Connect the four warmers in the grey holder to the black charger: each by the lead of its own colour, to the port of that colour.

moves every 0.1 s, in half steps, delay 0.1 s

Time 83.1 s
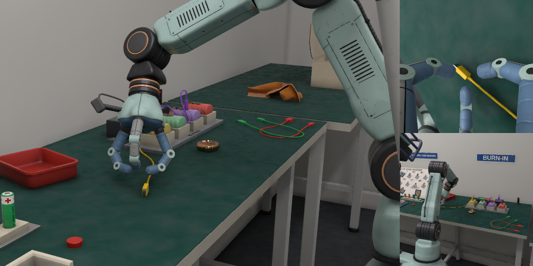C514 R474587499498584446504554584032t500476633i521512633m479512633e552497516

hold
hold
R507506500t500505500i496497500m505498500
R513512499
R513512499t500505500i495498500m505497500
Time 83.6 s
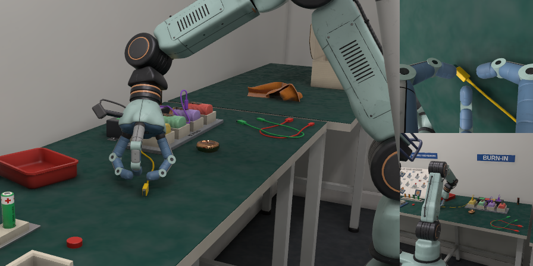C514 R476588499497584446504554584026t500479633i519510633m482511633e553497516

R513514499t500499500i499500500m501499500
R511516498t500504497i492496495m508495495
R508518499t500502500i498499500m501499500
R504518501t500506496i491495494m509495494
R502516501t500500501i502501502m498501502
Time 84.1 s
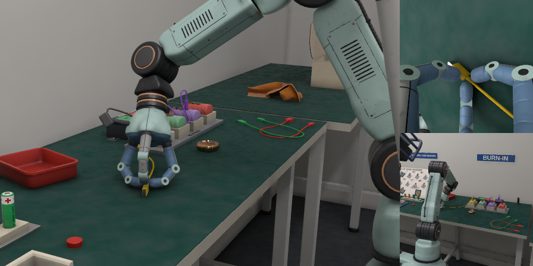C514 R478592499497584446504554584015t500483631i513507631m488507631e553496516

R500512500500498500500t500502500i498499499m502499499
R500510500
Rm502499499
hold
Rt500500504i504502503m496502503
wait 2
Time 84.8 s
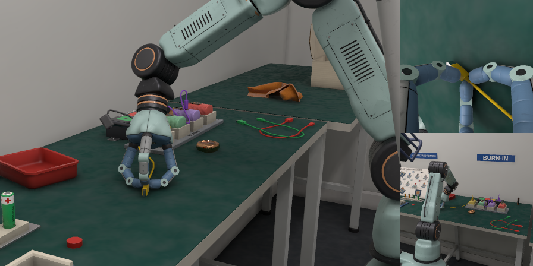C514 R478592499497584445503555584014t500483630i512507631m488507631e553497516

Rt500497503i497498501m504498501
Rm504498500
Ri496498500m505498500
Ri495498500m505498500
Ri495498500m501500500
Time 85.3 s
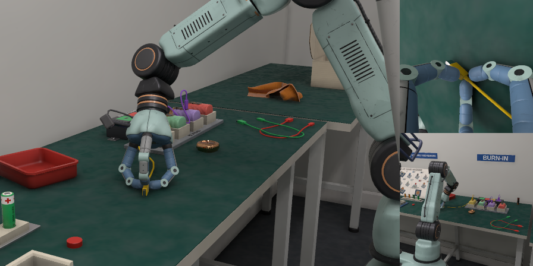C514 R478593499497584445503555584012t500481630i511505633m489506633e553497516

Ri495498500
Rt500499502i495497499
Rt500502500i495497496m506497496
Rt500503500
hold
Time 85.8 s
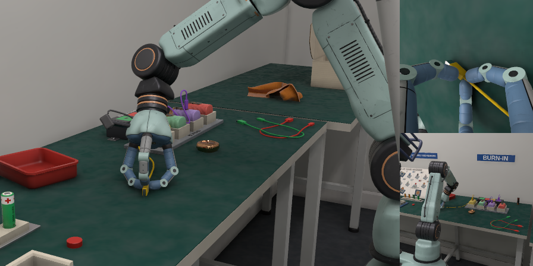C514 R478593499497584445503555584009t500480630i507503633m490504633e553497516

R501506498
R500500500
R499494502
R500488503
R501482506i495498497m506498497
R500478507t500502500i494498497m507498497
